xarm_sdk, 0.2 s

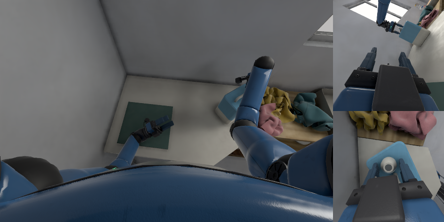R 566 -492 208, 4 -26 -97, -98 -18 0, 58. L 412 -20 152, 33 -87 36, -4 -39 -92, 66. Camera 94 -1 904, 45 -1 -89, -2 -100 0
right.set_servo_cartesian([565.9, -491.8, 208.0, 179.9, -15.1, -79.9])
right.set_gripper_position(528)
left.set_servo_cartesian([412.1, -20.1, 152.2, -68.6, -9.5, -163.2])
left.set_gripper_position(593)

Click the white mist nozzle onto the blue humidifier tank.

right.set_servo_cartesian([566.1, -491.9, 216.6, 180.0, -15.2, -79.9])
left.set_servo_cartesian([411.9, -20.1, 152.3, -68.6, -9.5, -163.2])
